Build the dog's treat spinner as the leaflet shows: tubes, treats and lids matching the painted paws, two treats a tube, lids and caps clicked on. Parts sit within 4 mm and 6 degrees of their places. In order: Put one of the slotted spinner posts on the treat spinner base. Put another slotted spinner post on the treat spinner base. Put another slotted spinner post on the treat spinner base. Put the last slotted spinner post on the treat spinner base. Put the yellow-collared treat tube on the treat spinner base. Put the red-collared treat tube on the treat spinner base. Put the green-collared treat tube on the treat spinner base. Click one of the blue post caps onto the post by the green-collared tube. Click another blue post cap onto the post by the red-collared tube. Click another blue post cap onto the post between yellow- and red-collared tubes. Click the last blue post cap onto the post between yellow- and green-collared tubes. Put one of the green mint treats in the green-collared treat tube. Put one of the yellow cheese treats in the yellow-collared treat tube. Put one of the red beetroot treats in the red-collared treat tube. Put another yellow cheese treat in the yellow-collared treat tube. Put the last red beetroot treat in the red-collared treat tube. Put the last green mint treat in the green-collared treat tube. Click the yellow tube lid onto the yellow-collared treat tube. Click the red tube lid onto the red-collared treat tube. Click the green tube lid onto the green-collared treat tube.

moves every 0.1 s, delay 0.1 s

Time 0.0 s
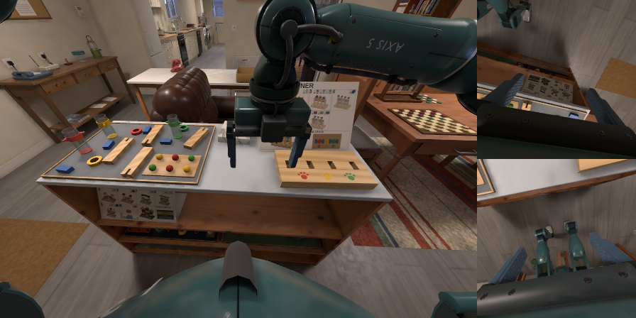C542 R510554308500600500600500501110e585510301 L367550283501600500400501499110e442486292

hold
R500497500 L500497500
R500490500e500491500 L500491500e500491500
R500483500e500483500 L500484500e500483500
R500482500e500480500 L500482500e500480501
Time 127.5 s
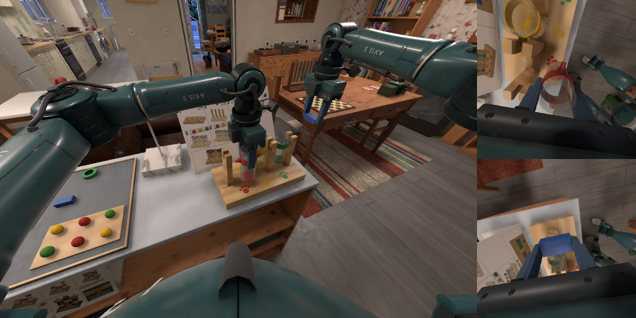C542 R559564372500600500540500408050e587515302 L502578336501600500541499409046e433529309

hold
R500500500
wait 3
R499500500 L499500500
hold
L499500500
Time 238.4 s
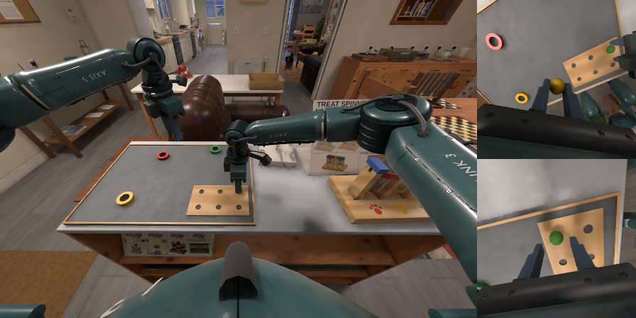C542 R497614338500600500500500400046e564534311 L447568351500600500579500438023e398526296

R499516500
R500509500
R500504500
hold
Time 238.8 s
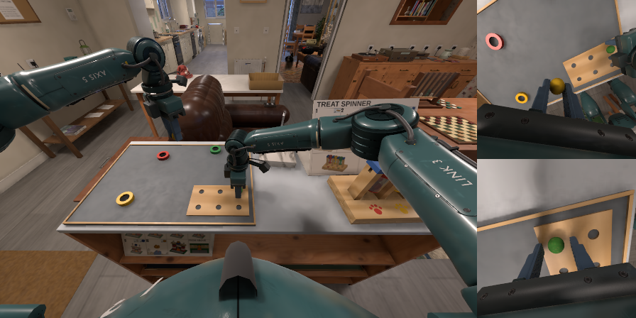C542 R497618338500600500500500400046e563536311 L447568351500600500579500438023e398526296

hold
R500500500500501500460
R500500500500501500460
R500500500500500500460
hold
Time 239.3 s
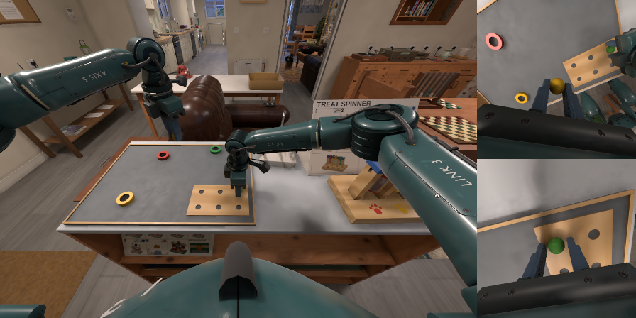C542 R497618338499600500499500400028e563536311 L447568351500600500579500438023e398526296

hold
hold
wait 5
R499501500
hold
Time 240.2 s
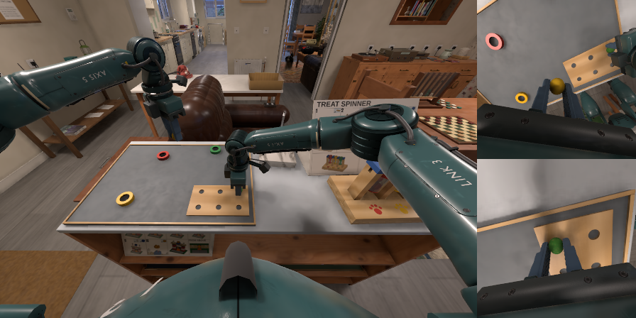C542 R497618338499600500500500400023e563536311 L447568351500600500579500438023e398526296

hold
hold
R504484500 L507498503
R509469499 L515496507
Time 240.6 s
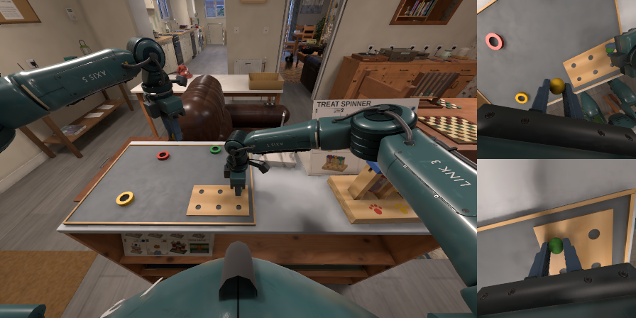C542 R498617338500600500500500400023e564535311 L448568351500600500579500439023e399526297

R523457499 L528491513
R538454498 L539488518
R546451498 L546487521
R547451497 L545488521
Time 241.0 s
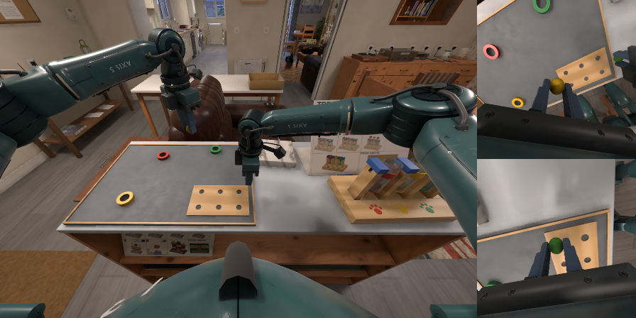C542 R508600338499600501500501400023e573527309 L460564357500600499579499439023e409524302

R546451497 L533490516
R547452498 L520493510
R548455498499499499500e537480474 L509497505
R551460498e536484472
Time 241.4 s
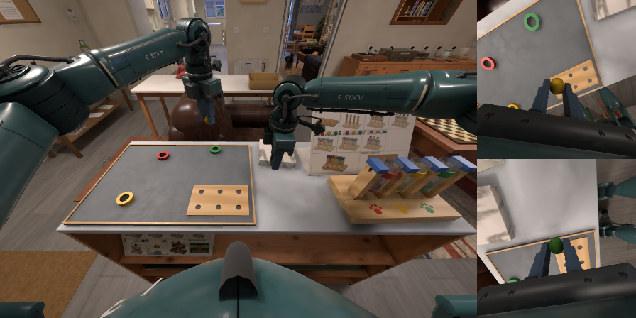C542 R530578337499600501500501400023e595516298 L472561363500600500579500439023e426521307

R555469498e537493471
R558478497500499500500e537499469
R562488497e535503468
R565494497
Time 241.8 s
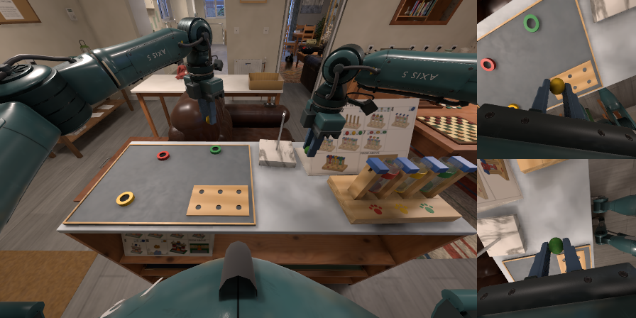C542 R554568336499600501501501400023e611514285 L472561364500600500579500439023e426521307

R566498498
R567500498
R567501497
R567501497
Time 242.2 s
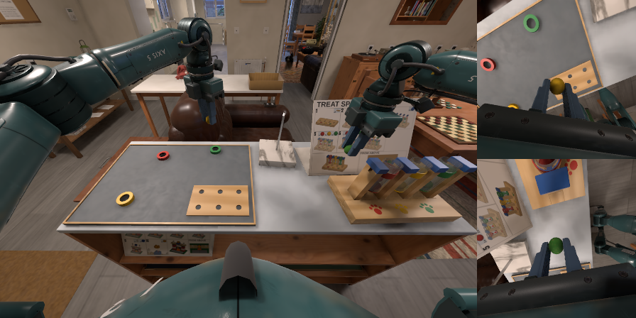C542 R582568336499600501501501400023e622520271 L472561364500600500579500439023e426521307

R567501498499499500500e515510474
R567501498e511507479
R567500498e509507481
R567500497e507507485
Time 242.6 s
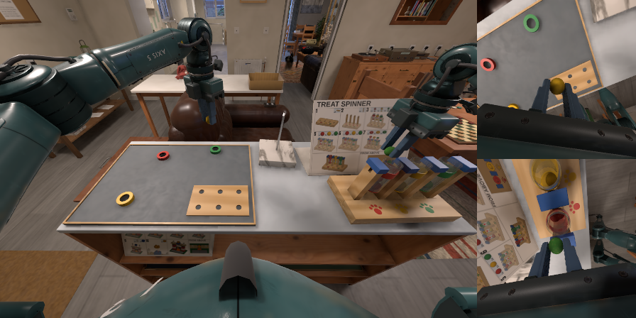C542 R610568335499600500502500400023e628524262 L472561364500600500579500439023e426521307

R568500498e504505489
R567500498e501500496
R564500498500499499500
R560500498
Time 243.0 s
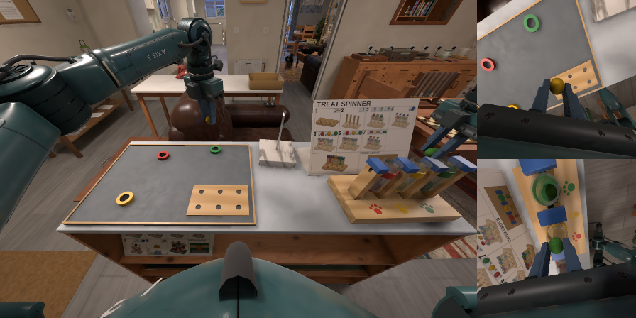C542 R638568334499600500503500400023e629524260 L472561364500600500579500439023e426521307

R545500499
R529500500
R513499501
hold
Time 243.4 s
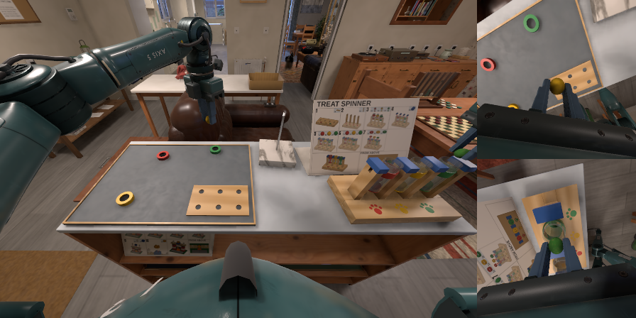C542 R651568333499600500503500400023e627524263 L472561364500600500579500439023e426521307

R500500501
hold
R500501501
R500503502
R500507504
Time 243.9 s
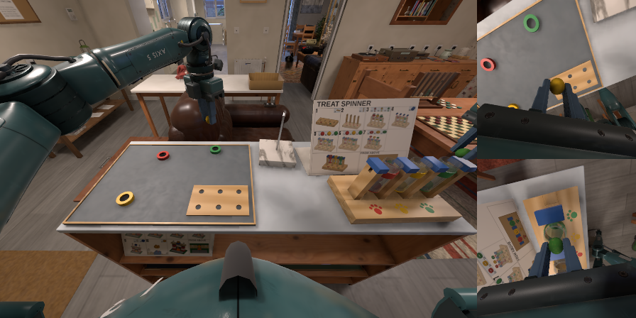C542 R652568334500600500503500400023e627524263 L472561364500600500579500439023e426521307

R501511504
R501513504
R501511502
R500508501501500500519
